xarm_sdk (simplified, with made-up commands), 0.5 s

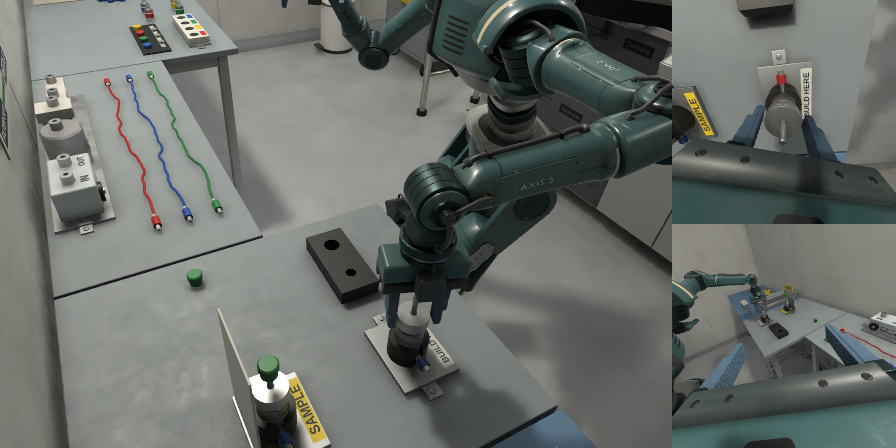R 403 -93 307, 11 98 -17, 99 -10 4, 110. L 295 589 92, 0 0 -100, -100 -4 0, 54. Base. Camera 453 1041 650, -8 -76 -65, -100 8 2
right.set_servo_cartesian([402.6, -92.5, 307.1, 166.4, -79.9, 97.5])
right.set_gripper_position(850)
left.set_servo_cartesian([295.2, 589.1, 92.0, -179.8, 0.3, -87.4])
left.set_gripper_position(414)
base.move(0.0, 0.0, 0.0)

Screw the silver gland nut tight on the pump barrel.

left.set_servo_cartesian([295.2, 589.0, 92.1, -179.9, 0.3, -27.3])
base.move(-0.1, 0.1, 0.0)
